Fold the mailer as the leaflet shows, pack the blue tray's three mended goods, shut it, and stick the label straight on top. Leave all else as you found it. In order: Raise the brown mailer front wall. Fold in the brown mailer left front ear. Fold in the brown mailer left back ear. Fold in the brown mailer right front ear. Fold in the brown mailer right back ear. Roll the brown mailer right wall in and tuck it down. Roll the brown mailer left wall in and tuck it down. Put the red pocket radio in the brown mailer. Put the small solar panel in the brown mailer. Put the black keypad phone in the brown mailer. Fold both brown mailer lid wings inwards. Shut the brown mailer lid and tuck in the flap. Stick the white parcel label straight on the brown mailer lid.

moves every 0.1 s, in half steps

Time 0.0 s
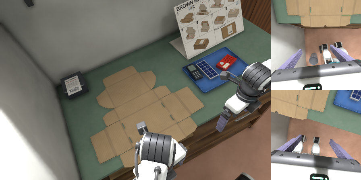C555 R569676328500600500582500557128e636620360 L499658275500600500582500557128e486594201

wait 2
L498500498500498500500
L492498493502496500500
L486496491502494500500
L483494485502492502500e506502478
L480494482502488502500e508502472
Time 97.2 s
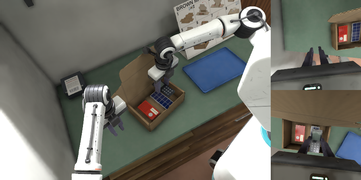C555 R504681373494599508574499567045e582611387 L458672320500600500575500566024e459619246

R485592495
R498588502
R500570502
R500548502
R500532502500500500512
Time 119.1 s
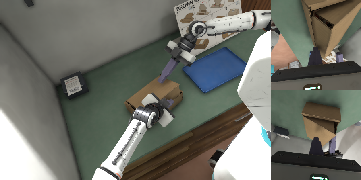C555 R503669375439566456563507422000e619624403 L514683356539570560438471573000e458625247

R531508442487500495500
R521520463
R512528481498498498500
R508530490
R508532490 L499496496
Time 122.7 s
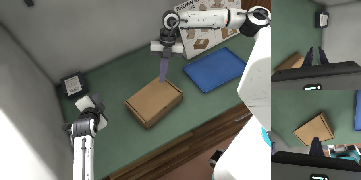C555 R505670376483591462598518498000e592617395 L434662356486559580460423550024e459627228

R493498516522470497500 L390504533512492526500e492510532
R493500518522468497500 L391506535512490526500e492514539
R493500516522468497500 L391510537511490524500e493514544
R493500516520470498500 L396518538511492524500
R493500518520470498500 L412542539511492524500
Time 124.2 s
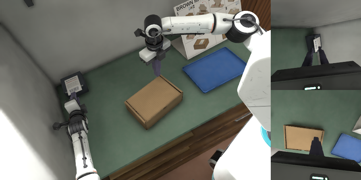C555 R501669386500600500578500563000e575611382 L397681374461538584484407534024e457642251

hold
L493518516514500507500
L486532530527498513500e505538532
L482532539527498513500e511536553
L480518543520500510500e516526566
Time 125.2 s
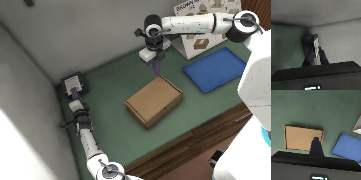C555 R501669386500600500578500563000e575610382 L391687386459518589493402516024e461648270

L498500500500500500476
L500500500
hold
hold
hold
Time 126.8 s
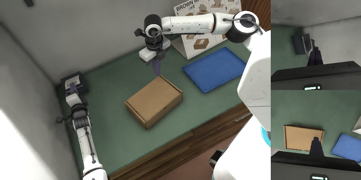C555 R501669386500600500578500563000e575611382 L397670383459518589493402516000e458652256

L524478497e503526485
L554488505
L577494508
L590496508
L600498508
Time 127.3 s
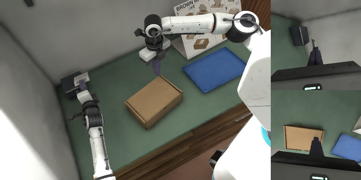C555 R501669386500600500578500563000e575611382 L413666383459518589492402516000e461665252

L607500504500500500500
L608500498e518542496
L607500492498496498500e516534501
L607502486495492497500e519532512
L607502482493490497500
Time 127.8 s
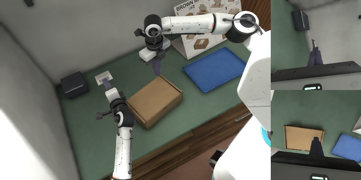C555 R501669386500600500578500562000e575611382 L442666381456520587491402517000e467677252

L604502480493490495500
L605502476493490495500e522524536
L607504474491490496500e521520543
L606504472491490496500e527518552
L604502470491490496500e533518560
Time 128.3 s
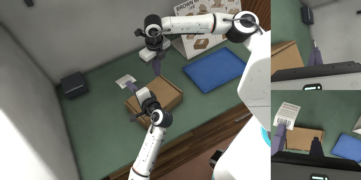C555 R501669386500600500578500563000e575611382 L467666374448526582485403521000e474684261

L604504470491490498500e539516569
L606504472491490498500e545514578
L597502474491492498500
L583502476493492497500e563518566
L556504486e560522545
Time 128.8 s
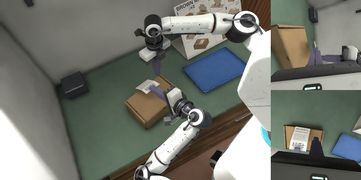C555 R501669386500600500578500562000e575611382 L494665366442532575479405525000e487689280

L528502496496498499500e537518521
L508502500e522512508
L504502501e517512503
Le510510500
hold
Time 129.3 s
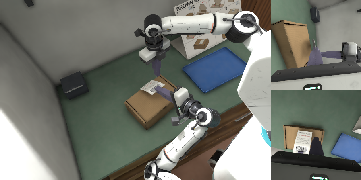C555 R501669386500600500578500563000e575611382 L499666364441535573478406527000e494693282

hold
L504520499493500495500e520516498
L508540498488500490500e540530494
L513546493488500490500e545534491
R499502496 L514542487490500492500e542532487
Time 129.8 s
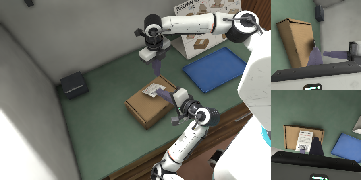C555 R501669386500600500578500563000e575611382 L501673363443543570473410533000e501698281

R490512480 L511540485493500495500e531528481
R478524462500498500500 L510536488495498497500e526526476
R472530455 L506530491e524522479
R474532456 L505520493e520518479
R480538461 L503514495e511512485
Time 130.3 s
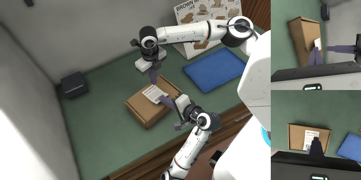C555 R495675377500600500578499563000e570613379 L503682361444547568470412536000e508705275

R483544469 L504510497
R490546482
R498544492
R502534498e503506505
R500520500
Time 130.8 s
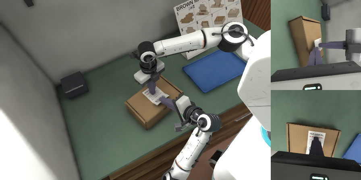C555 R493686372500600500578500563000e568617379 L504683360444547568470412536000e508706274

R500514500
hold
L500496500
L500494500500502500513
L500492500
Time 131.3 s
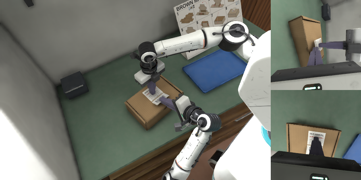C555 R493686372500600501578500563000e568617379 L504683360444548568470412537000e508705274

L500490500502500500517
hold
R500514500 L505496495500504500500
L514496479500512500500
L518494461498520498500
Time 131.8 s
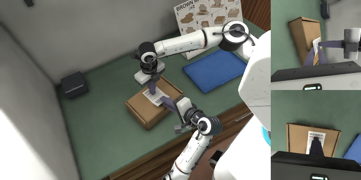C555 R494686371500600500577500563000e568617379 L505681357448547571472412538017e508706273

L493486455491522496500e473500479
R498512511 L465474450484518491500e465486501
R500500510 L448472456482512492500e468480515
R503486504 L447478470482512493500e427458503
R507474496 L442482475484510493500e384430481
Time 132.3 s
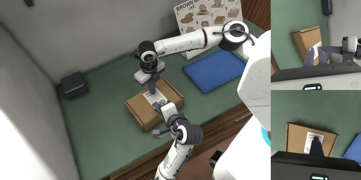C555 R494684372500600500578500563000e568616378 L495676347463559571474420554017e496702270

R518478478 L431478472482510492500e382420465
R529492465 L426476470480514490500e399420456
R531502463 L426474470479516488500e411418445
R528512466 L433476471481514490500e428424441
R516524480 L461484482491508494500e462454463
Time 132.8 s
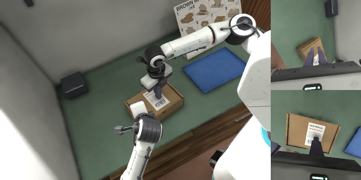C555 R501684363500600501578500563000e573612381 L475669339477574563475433569017e469680257

R505530495 L491494494497504496500
R500522500
hold
hold
R500500502
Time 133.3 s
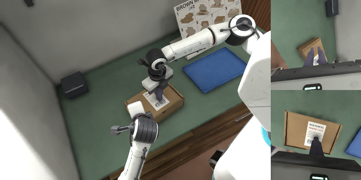C555 R501686363500600501578500563000e573614382 L476669339478574563475433570017e468678256

R505460503
R512420508500498500540
R536410523
R557424539
R571438548
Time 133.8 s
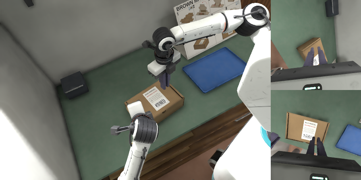C555 R510668369499600501577500564020e582606385 L476669339478574563475433570017e468678256

R576446550e574472530
R574448550
R567454545
R540472526
R514490509
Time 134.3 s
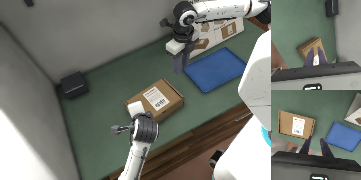C555 R526656380499600500577500564040e599601391 L476669339478574563475433570017e468678255

hold
hold
hold
R474522475500504500500
R447542450500506500500
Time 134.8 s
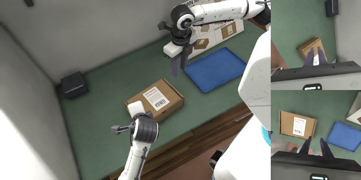C555 R522659376500600500578500562040e597602390 L476669339478574563475433570017e468678256

R436550440500506498500e433508473
R438550439500506500500
R439548441500504502500
R441552443500504502500
R451564453500506502500
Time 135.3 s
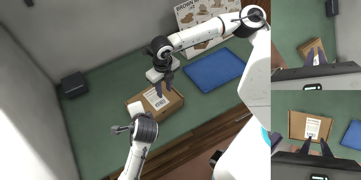C555 R505674360501600501581499558040e579606382 L475669339478574563475433570017e468678256

R466574466500506502500
R482568483498504500500
R495554495498502500500
R500530500e501506504
R500502502
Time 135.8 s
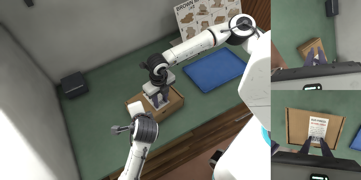C555 R502687357500600500583500556039e573612381 L476669339478574563475433570017e468678256

R503468504500500500500
R508430507
R526416515
R544426525
R557438537
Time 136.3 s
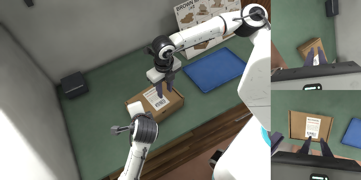C555 R509669361500600500583500556040e579605382 L476669339478574563475433570017e468678255

R564448542
R566452543e567478525
R562458540e561480518
R538474525
R514490509
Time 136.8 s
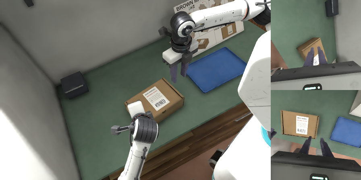C555 R523659370499600500583500556040e596600389 L476669339478574563475433570017e468678256

hold
hold
hold
hold
hold
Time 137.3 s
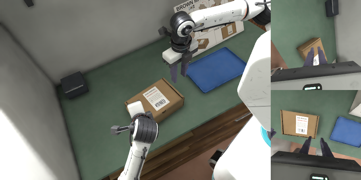C555 R523659370500600500583500556040e596600389 L476669339478574563475433570017e468678256

hold
hold
hold
hold
hold
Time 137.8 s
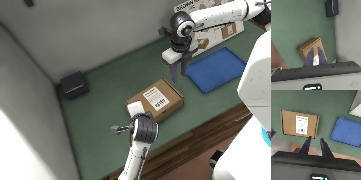C555 R523659370500600500583500556040e596600389 L476669339478574563475433570017e468678256

done
